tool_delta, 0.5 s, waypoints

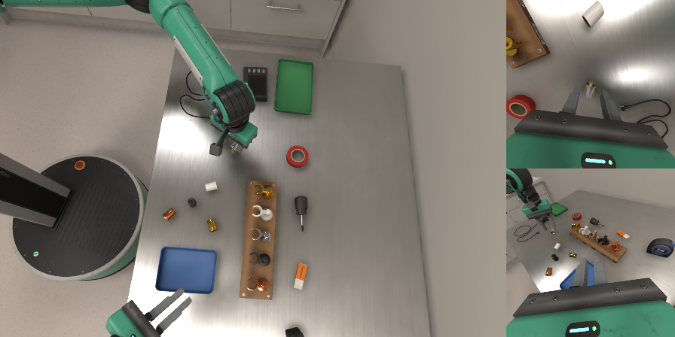R -99 643 -45, 62 52 59, 69 -1 -72, 12. L -6 769 343, 0 100 0, -82 -1 58, 40. Camera 820, 6 94 33, 100 -6 0

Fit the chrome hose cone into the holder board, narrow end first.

R500500500 L510500537499444499500
